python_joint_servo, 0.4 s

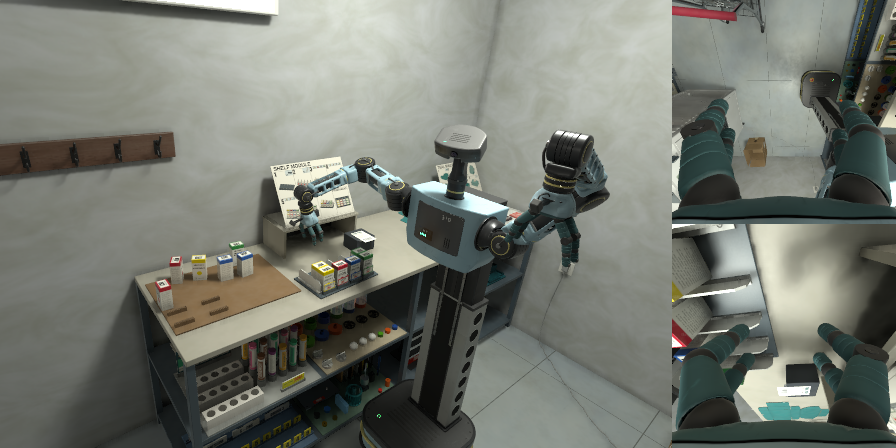R joints 69 110 -86 104 -88 88 -93, 237 -565 158, -25 1 -97, -6 -100 0, 70, tips 18 -44 131, 19 43 131, -19 42 131, -19 -43 131. L joints 5 143 8 72 -39 115 -95, 341 438 581, 0 0 -100, 0 -100 0, 112, tips 19 66 131, 19 -66 131, -19 -66 131, -19 66 131. Torso joints 793. Base. Camera 1221 786 969, -58 -71 -40, -79 61 6
right.servo_j([1.206, 1.926, -1.499, 1.807, -1.531, 1.530, -1.629])
right.gripper.move(0.070)
right.move_thumb(0.018, -0.044, 0.131)
right.move_index(0.019, 0.043, 0.131)
right.move_middle(-0.019, 0.042, 0.131)
right.move_ring(-0.019, -0.043, 0.131)
left.servo_j([0.094, 2.499, 0.141, 1.251, -0.688, 2.003, -1.660])
left.gripper.move(0.112)
left.move_thumb(0.019, 0.066, 0.131)
left.move_index(0.019, -0.066, 0.131)
left.move_middle(-0.019, -0.066, 0.131)
left.move_ring(-0.019, 0.066, 0.131)
torso.move(0.793)
base.move(0.000, 0.000, 0.000)

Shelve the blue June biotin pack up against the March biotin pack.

right.servo_j([1.205, 1.916, -1.498, 1.800, -1.532, 1.533, -1.628])
right.move_thumb(0.018, -0.043, 0.131)
right.move_ring(-0.019, -0.042, 0.131)
left.servo_j([0.080, 2.502, 0.144, 1.242, -0.686, 2.001, -1.662])
base.move(0.048, 0.000, 0.000)
